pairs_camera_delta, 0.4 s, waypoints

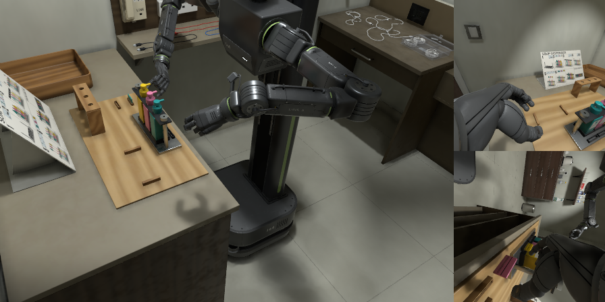R -298 -243 1505, -61 79 -7, 71 50 -51, 41, tips 12 3 104, 12 76 106, 5 37 62, -8 34 55, -18 33 50. L -85 -80 1048, -37 18 91, 85 -32 41, 36, tips 12 -15 104, 20 -63 106, 5 -63 106, -9 -34 56, -18 -33 50. Base. Camera 1698, 4 -75 -66

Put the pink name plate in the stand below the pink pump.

R: position x=-4 y=+12 z=+5 rotation rx=+0.0 ry=+0.4 rz=+0.3 grip=-5 thumb thumb_x=+0 thumb_y=+4 thumb_z=+1 index index_x=+0 index_y=-3 index_z=+0 middle middle_x=+0 middle_y=+0 middle_z=+0 ring ring_x=+0 ring_y=+0 ring_z=+0 little little_x=+0 little_y=+0 little_z=+0 | L: position x=+0 y=+0 z=+0 thumb thumb_x=+0 thumb_y=+1 thumb_z=+1 middle middle_x=+0 middle_y=-1 middle_z=+0 little little_x=+0 little_y=+0 little_z=+0 | base forward=+0 left=+0 turn_left=+0.0
